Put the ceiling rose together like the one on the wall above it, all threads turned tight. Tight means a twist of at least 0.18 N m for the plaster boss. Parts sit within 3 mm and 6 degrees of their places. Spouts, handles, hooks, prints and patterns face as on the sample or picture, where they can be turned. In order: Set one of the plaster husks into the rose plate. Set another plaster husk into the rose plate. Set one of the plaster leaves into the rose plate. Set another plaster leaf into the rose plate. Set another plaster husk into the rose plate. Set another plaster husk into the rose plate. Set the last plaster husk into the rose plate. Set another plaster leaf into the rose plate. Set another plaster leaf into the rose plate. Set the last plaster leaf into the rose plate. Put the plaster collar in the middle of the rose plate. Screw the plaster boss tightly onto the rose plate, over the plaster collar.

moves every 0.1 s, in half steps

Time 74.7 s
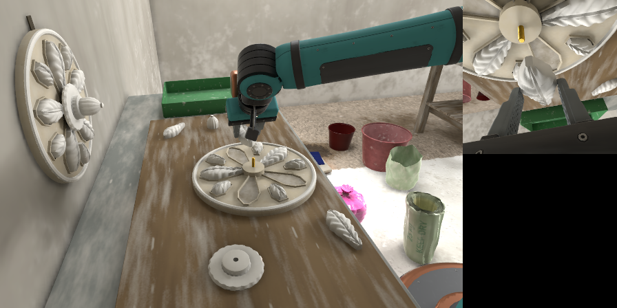C530 R506592431492583556401501486044

R502526352498548500500
R504538358498546500500
R502556376498542500500
R503570396498534500500
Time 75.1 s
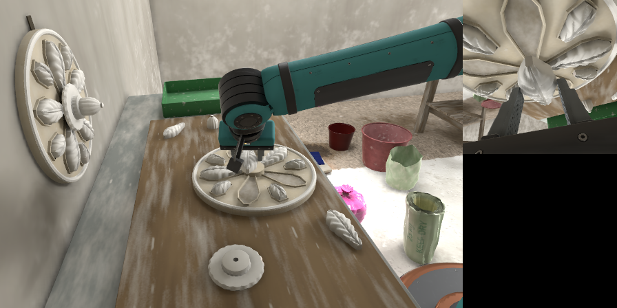C530 R506598409505583556400500509044

R503568430498524500500
R501560460
R501538482
hold
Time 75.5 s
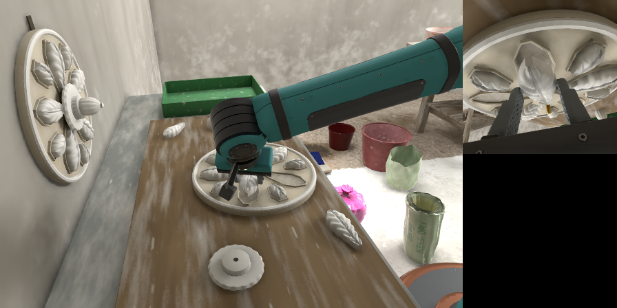C530 R506607403510583555401500517044

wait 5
R502498502
hold
hold
R503504504
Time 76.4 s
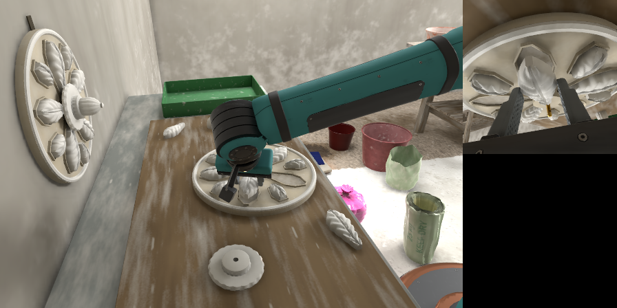C530 R506607403510583555401500517044

R503512504500500498500
R503518504
R502520502
R502518500
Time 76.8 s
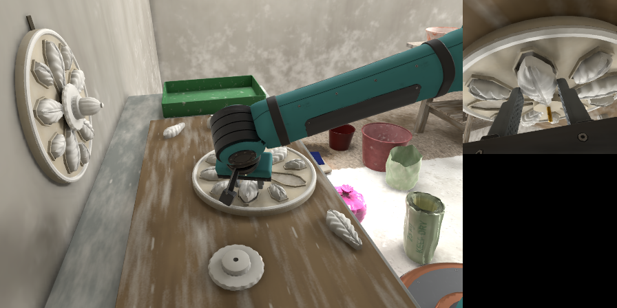C530 R506610403510583555402501517044

R502514500
hold
hold
hold
